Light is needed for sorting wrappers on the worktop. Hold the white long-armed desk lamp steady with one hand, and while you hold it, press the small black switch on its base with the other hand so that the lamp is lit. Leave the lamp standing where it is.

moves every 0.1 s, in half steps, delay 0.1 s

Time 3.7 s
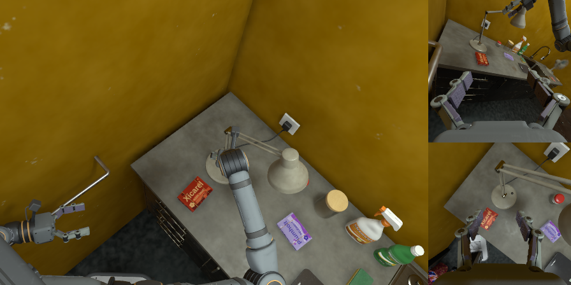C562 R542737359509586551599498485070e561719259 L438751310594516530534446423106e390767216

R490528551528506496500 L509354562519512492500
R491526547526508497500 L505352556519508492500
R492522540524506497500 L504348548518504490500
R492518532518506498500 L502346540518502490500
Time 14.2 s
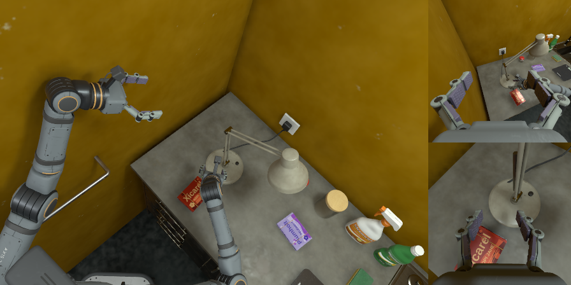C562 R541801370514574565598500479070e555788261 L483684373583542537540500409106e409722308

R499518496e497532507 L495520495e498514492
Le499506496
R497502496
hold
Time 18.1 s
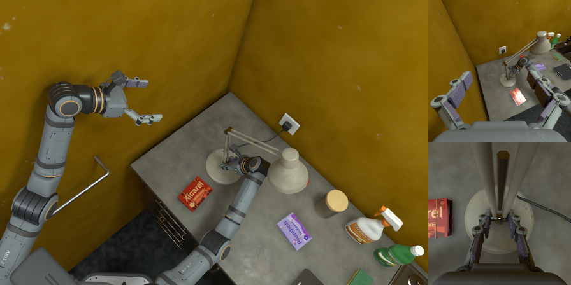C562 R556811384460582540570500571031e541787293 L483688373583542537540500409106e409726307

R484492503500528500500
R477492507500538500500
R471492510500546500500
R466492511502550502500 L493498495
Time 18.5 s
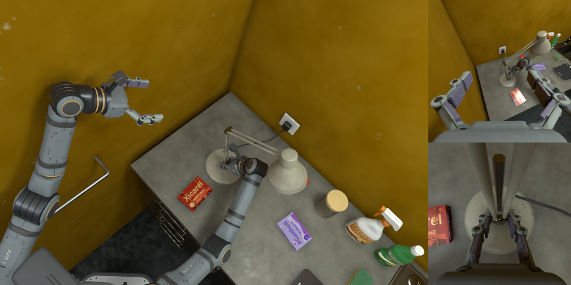C562 R555811385467583546581500559032e542792289 L484688373583542537540500408106e409726307

R463490510502552502500
R465490509502552502500
R467490509502552502500
R469490508502552502500
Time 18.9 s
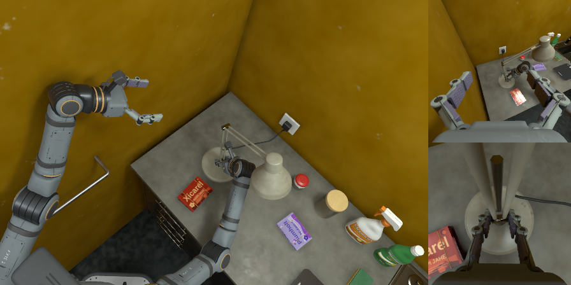C562 R550811387481583553594500535033e542797285 L484688374583542537540500409106e409726307

R469492508502552502500 L493498493
R467492509502552500500
R467492509502552500500
R467492509500554500500
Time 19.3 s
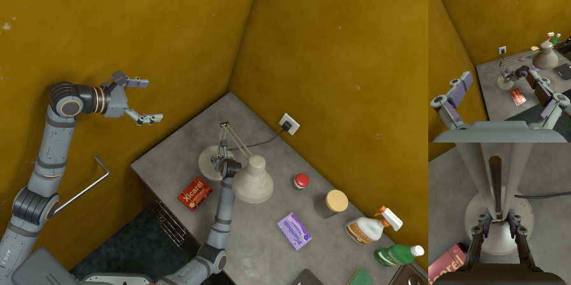C562 R547811389495582556600499509033e538801285 L484688373583542537540500409106e409726307

R467492509502554502500
R467492509502554502500
R467492507502554502500
R467492507502554502500
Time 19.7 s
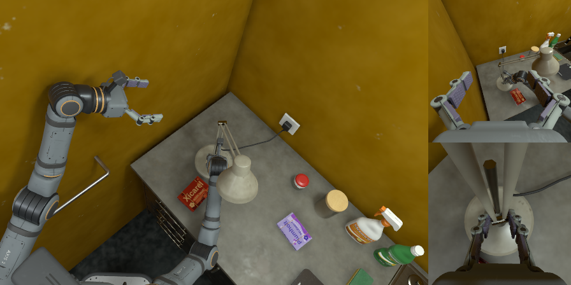C562 R543811390511582556598499481035e530806289 L484688374583542537540500409106e409726307

R467492507502554502500
R465492507502556500500
R464492505500554500500
R464492505500554500500
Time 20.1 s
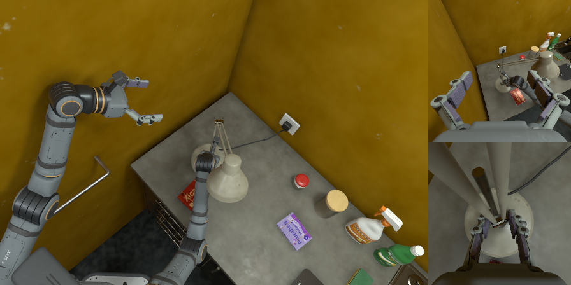C562 R540811392526582551589499455035e520808294 L484688373583542537540500409106e409726307

R464492503500554502500
R464492503502554502500
R462492504502554502500 L495498495
R460494504502552502500
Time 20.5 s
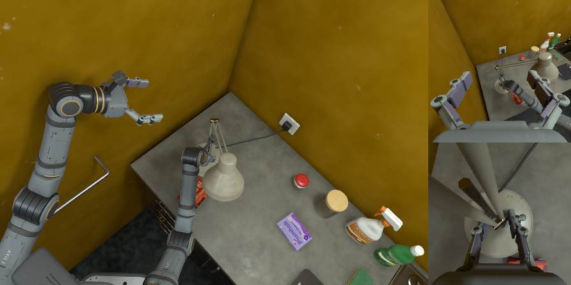C562 R537811392540582542573500432031e509807300 L484688374583542537540500409106e409726307

R456494503500552500500
R454494503500550502500
R454494503500546502500
R455494501500540502500 L489500496
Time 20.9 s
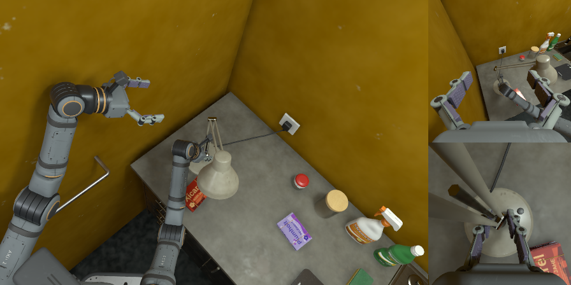C562 R534811393550581529551499414030e500804305 L484688374583542537540500409106e409726307

R457498501500534502500
R461500500498526502535
R465502499499514504500
hold
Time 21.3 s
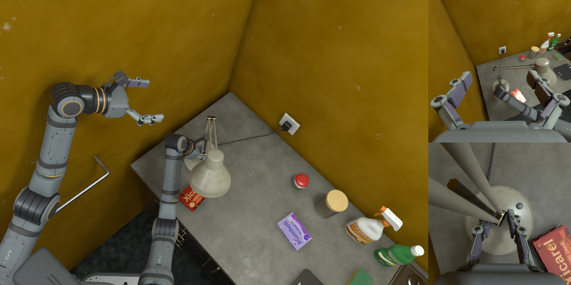C562 R530811393554581521537499407035e496801308 L484688373583542537541500409106e409726307

hold
R502500498 L503500495
R507500496 L507500494
L503498495
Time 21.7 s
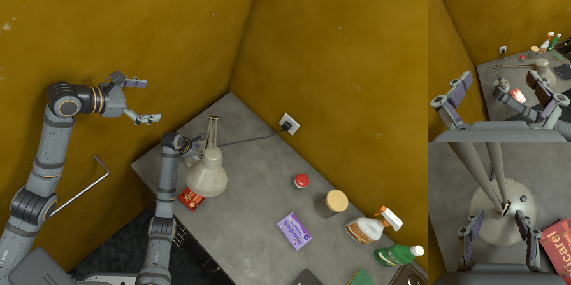C562 R528811394554582520536500407065e494800309 L483688373583542537540500408106e409726307

hold
L491498496
hold
hold
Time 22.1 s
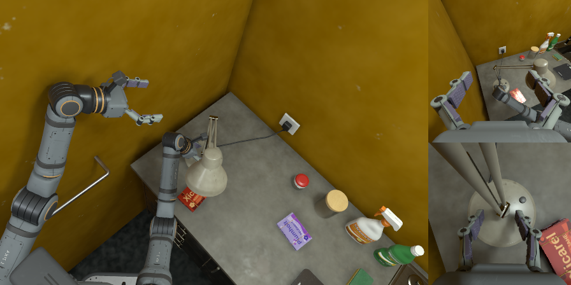C562 R528811394553582520536500407065e495800309 L483688373583542537540500408106e409725307

R500498498
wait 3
R497496495
L497498496
hold
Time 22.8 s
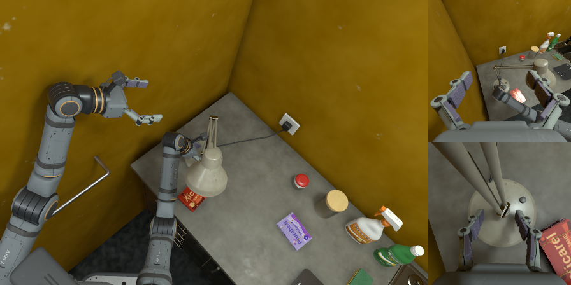C562 R528811394553582520536500407065e495800308 L483688373583542537540500409106e409726307

R497496496
hold
hold
R498496498500494500507
R499496496502486500513
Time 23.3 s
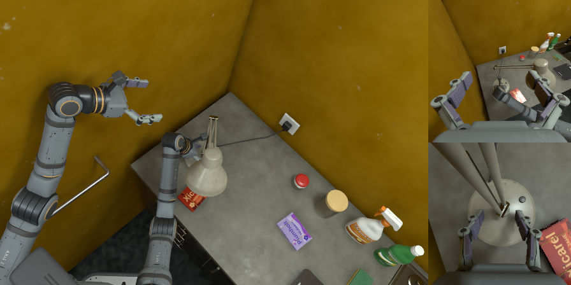C562 R528811393553582520536500407065e495800308 L483688373583542537540500409106e409726307

R501496496502474500500
R503496495502466500500
R504496497502458498500
R504496497502456498500
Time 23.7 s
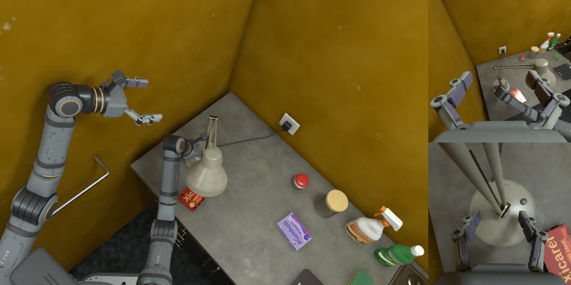C562 R528811393551582526545500411078e496803306 L483688374583542537540500408106e409726307

R504498499502454498500
R504498497500454500500
R506498499502452500500
R505498497502452500500
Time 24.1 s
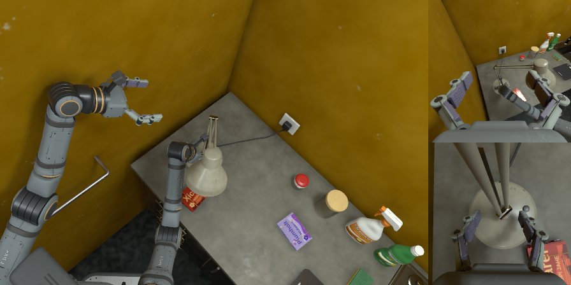C562 R529811393543581540568500426078e502808301 L483688373583542537540500408106e409726307

R505498497502452500500
R505498497502452500496
R505498497502452500500
R506498499502452500488
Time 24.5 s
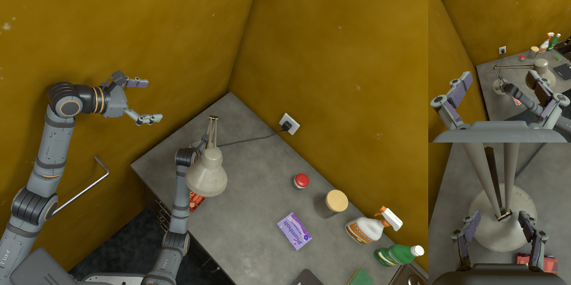C562 R530811393533581549583500444078e508810298 L483688373583542537540500408106e409726307

R505498497502452498500
R505498497502454500491
R505498497502456500500
R505498497500460500495
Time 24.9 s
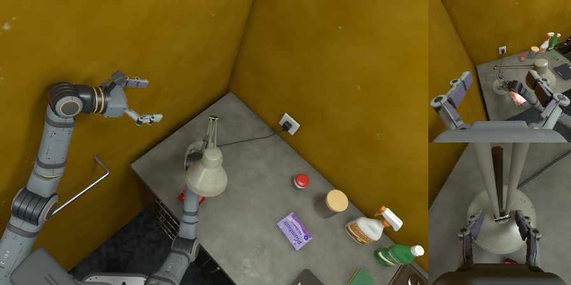C562 R531811393518580557595500469059e519810292 L483688373583542537540500409106e409726307

R504498497500468500500
R502498498500474500500
hold
hold
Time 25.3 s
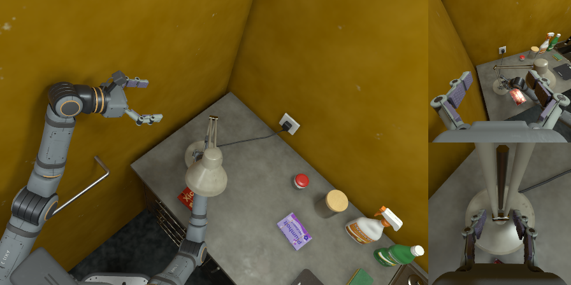C562 R532811393508580559599500486056e524809290 L483688373583542537540500409106e409726307

R500498498
R500496498502498500460
R500496498502500500460
R500496498500500500460
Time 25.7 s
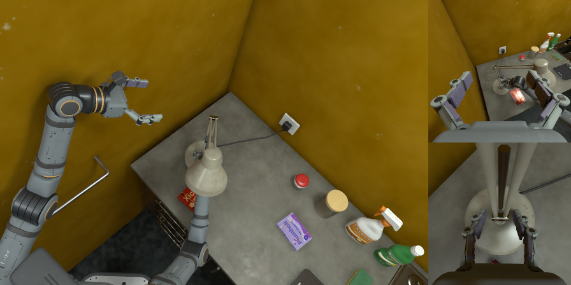C562 R532811393507580560599500489056e525809290 L483688374583542537540500409106e409726307

R498498498500500500460
R498498498500500500460
R497498496500500500467
hold
